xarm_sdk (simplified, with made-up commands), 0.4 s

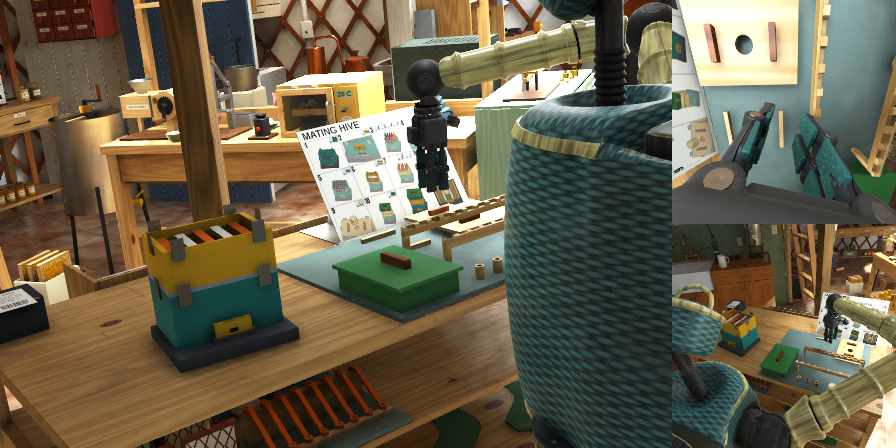R 734 -271 157, 0 0 -100, -94 34 0, 36. Base. Camera -737 1054 654, 78 -56 -28, -60 -79 -10
arm.set_servo_cartesian([734.3, -270.6, 157.2, 179.9, 0.2, -109.9])
arm.set_gripper_position(270)
base.move(0.0, 0.0, 0.0)

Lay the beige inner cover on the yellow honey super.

arm.set_servo_cartesian([744.9, -361.5, 126.1, 179.8, -0.1, -96.7])
base.move(0.0, 0.1, 0.0)
